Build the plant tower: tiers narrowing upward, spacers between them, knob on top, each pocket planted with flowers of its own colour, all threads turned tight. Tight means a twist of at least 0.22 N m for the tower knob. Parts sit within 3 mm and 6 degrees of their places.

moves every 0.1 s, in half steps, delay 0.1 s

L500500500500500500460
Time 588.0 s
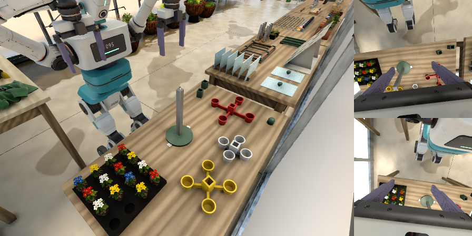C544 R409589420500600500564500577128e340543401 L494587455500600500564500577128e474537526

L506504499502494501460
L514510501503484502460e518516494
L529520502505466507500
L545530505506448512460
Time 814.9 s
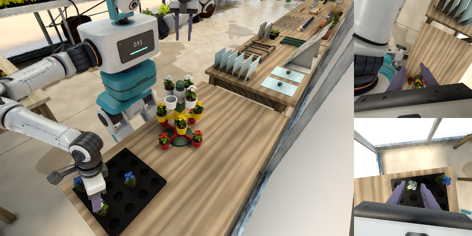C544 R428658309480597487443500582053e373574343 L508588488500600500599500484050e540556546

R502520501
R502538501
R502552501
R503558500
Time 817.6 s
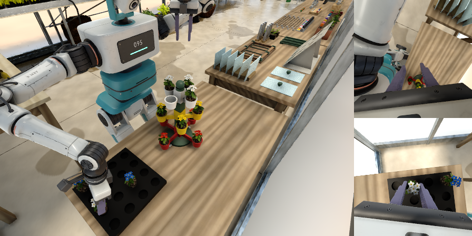C544 R429668310481597486442501581042e376577342 L508588488500600500599500484050e540556546

R527430534500468500500
R538436548500456503500
R548440561500446503500
R553440565500440500500
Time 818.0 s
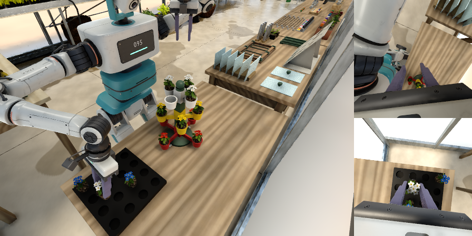C544 R436652318485597481422500562042e373574343 L508588488500600500599500484050e540556546

R552440567500440500500
R553442568502440501500e518474496
R555442569502440501500e524470496
R555442569502440501500e528466497
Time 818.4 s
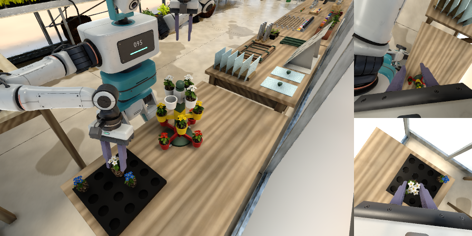C544 R448639333495597476402500520042e376569343 L508588488500600500599500484050e540556546

R553442568503440500500
R553440568503440500500
R552440569500440500500
R554442571500440500500
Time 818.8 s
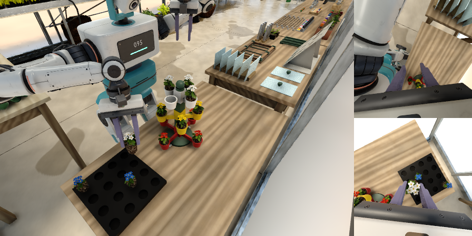C544 R460625349506597476404500473042e383562342 L508588488500600500599500484050e540556546

R554442571501440498500
R554442571503440500500e542460508
R554440571502440501500
R554442571500440500500
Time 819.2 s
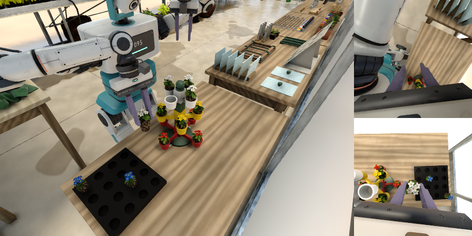C544 R470614363515597481423500437042e392554343 L508588488500600500599500484050e540556546

R553446572501440498500
R553456575501438498500
R554466576500436500500
R554476576500436500500
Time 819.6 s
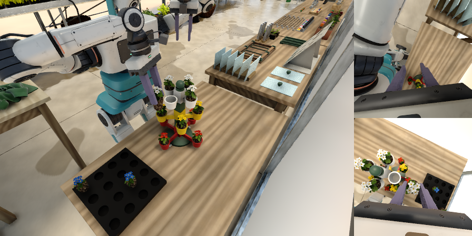C544 R484601381523597491466499406042e404547346 L508588488500600500599500484050e540556546

R550482572501440498500e557490515
R536490554501456498500e541494512
R521494532501474498500e527498508
R510496513501488498500e510500503
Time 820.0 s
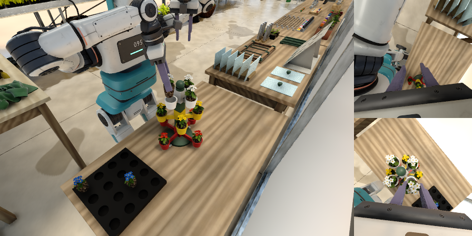C544 R493598395524597501504500400042e417545349 L508588488500600500599500484050e540556546

hold
R500500500
hold
R500502500
R500512500
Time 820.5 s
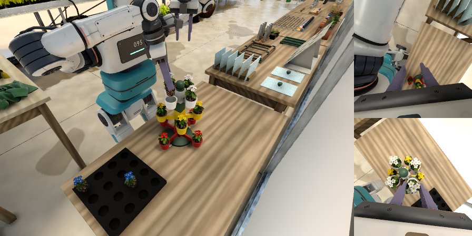C544 R494597396525597502508500400042e419545350 L508588488500600500599500484050e540556546

R500526500
R501544498
R501556498502500501500
R500552500
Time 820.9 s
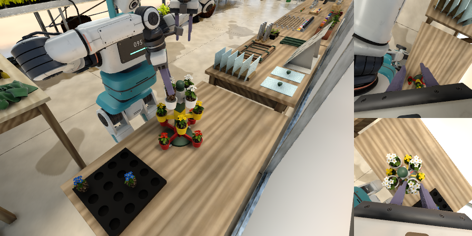C544 R494605396524597502508500400042e419547348 L508588488500600500599500484050e540556546

R500538500
R499524502
R500514500500500500511
hold
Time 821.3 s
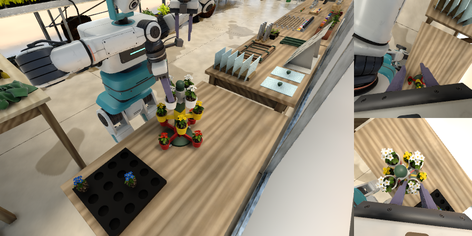C544 R494612396524597502508501400042e420551347 L508588488500600500599500484050e540556546

R500502500
hold
hold
hold
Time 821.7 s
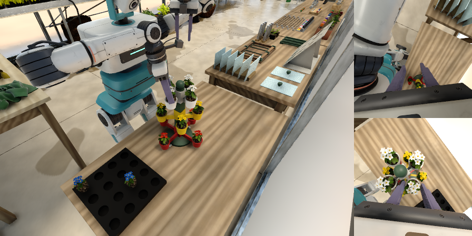C544 R494613396524597502508501400053e420552347 L508588488500600500599500484050e540556546

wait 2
R500488500
R500474500
R500454500
R498438499
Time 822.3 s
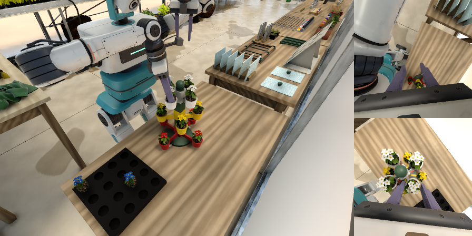C544 R494610396524597502508501400053e420551347 L508588488500600500599500484050e540556546

R488436493e483472509
R475444483
R455460467
R436478455
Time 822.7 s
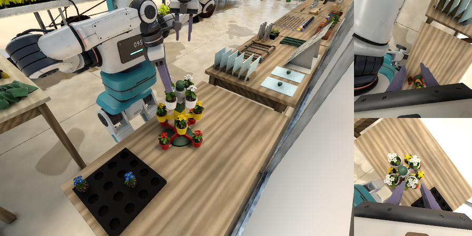C544 R491597394524597502508500400053e416546348 L508588488500600500599500484050e540556546

R425490446
R422492444
R423494446
R430496453e420524498
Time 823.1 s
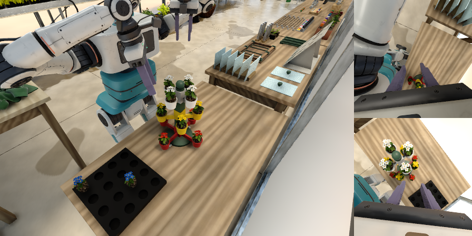C544 R476593383525597503508501400053e398551344 L508588488500600500599500484050e540556546

R449498465
R469498478
R487498490
R497500498499500502500
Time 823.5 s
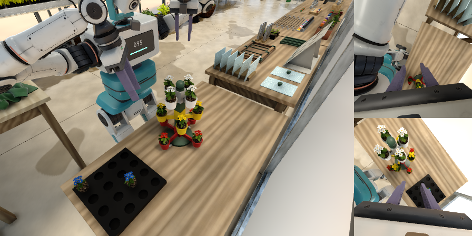C544 R464593375525597503508501400053e384556344 L508588488500600500599500484050e540556546

hold
hold
hold
hold
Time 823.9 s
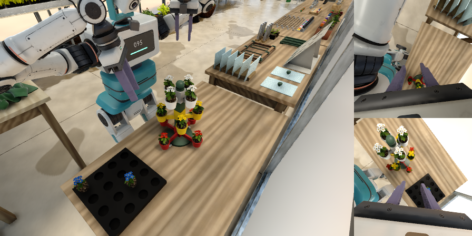C544 R463592375524597502508500400053e384556344 L508588488500600500599500484050e540556546

hold
hold
hold
hold
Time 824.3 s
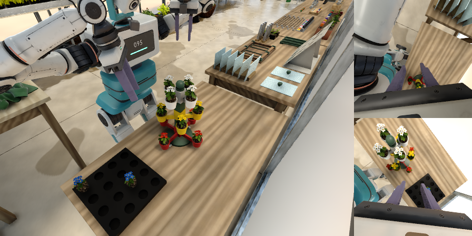C544 R463592375524597502508500400053e384556344 L508588488500600500599500484050e540556546

hold
hold
hold
hold
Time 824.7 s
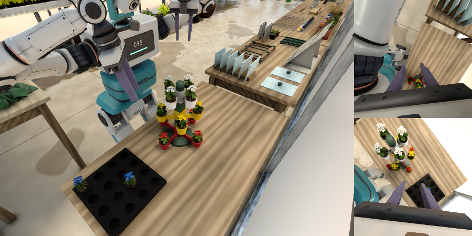C544 R463592375524597502508500400053e384556344 L508588488500600500599500484050e540556546

done
